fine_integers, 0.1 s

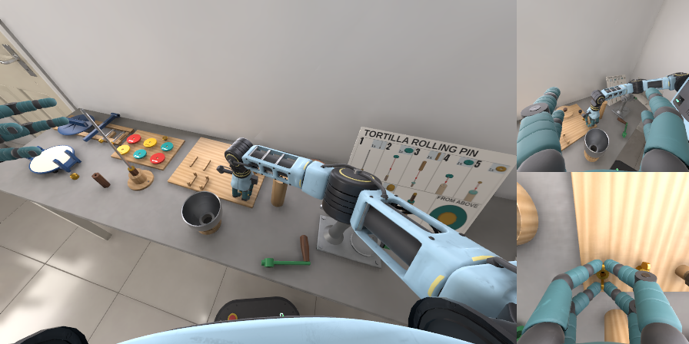R 508 25 815, 0 0 -100, 92 -38 0, 0, tips 19 -7 131, 19 9 131, -19 7 131, -19 -9 131. L 412 348 1231, 34 -94 -7, -90 -34 26, 112, tips 19 66 131, 19 -66 131, -19 -66 131, -19 66 131. Base. Camera 128 -2 1441, 61 -4 -79, -7 -100 0
50829,2491,81460,-26085,-17452,35,0,1851,-733,13115,1857,884,13108,-1857,715,13123,-1857,-939,13094,41198,34814,123070,15938,-8330,12354,11170,1855,6611,13104,1857,-6613,13101,-1857,-6614,13101,-1857,6615,13101,0,0,0

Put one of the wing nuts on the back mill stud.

50825,2506,81456,-26082,-17454,33,0,1852,828,12324,1857,-1472,11817,-1857,-1446,11845,-1857,1211,11924,41193,34816,123079,15944,-8341,12356,11170,1855,6612,13103,1857,-6616,13100,-1857,-6616,13100,-1857,6616,13100,-8,-5,-1
